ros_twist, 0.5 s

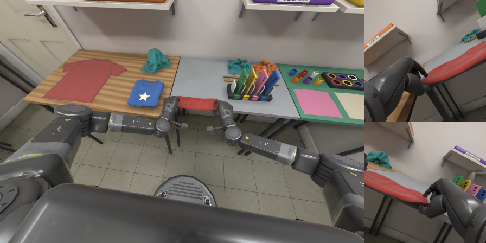R 555 -107 13, 68 27 -68, 71 0 71, 15, tips 15 26 124, 15 67 125, 7 44 74, -10 40 66, -21 39 59. L 555 104 12, 70 -14 -70, -71 0 -70, 10, tips 15 -28 124, 15 -63 126, 7 -44 74, -10 -40 66, -21 -40 59. Base. Head 8 54. Camera 97 10 556, 53 8 -85, 14 -99 -1

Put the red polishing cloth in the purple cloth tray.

right_twist: {linear: {x: -0.011, y: -0.001, z: -0.004}, angular: {x: 0.00, y: 0.00, z: 0.00}}
right_gripper: {position: 0.005}
right_thumb: {thumb_x: 0.000, thumb_y: 0.011, thumb_z: 0.000}
right_index: {index_x: 0.000, index_y: -0.012, index_z: 0.000}
right_middle: {middle_x: 0.000, middle_y: 0.000, middle_z: 0.000}
right_ring: {ring_x: 0.000, ring_y: 0.000, ring_z: 0.000}
right_little: {little_x: 0.000, little_y: 0.000, little_z: 0.000}
left_twist: {linear: {x: -0.011, y: -0.001, z: -0.002}, angular: {x: 0.00, y: 0.00, z: 0.00}}
left_gripper: {position: 0.000}
left_thumb: {thumb_x: 0.000, thumb_y: -0.013, thumb_z: 0.000}
left_index: {index_x: 0.002, index_y: 0.018, index_z: 0.001}
left_middle: {middle_x: 0.000, middle_y: 0.000, middle_z: 0.000}
left_ring: {ring_x: 0.000, ring_y: 0.000, ring_z: 0.000}
left_little: {little_x: 0.000, little_y: 0.000, little_z: 0.000}
cmd_vel: {linear: {x: 0.000, y: 0.000}, angular: {z: 0.000}}
head: {pan: 0.00, tilt: 0.00}
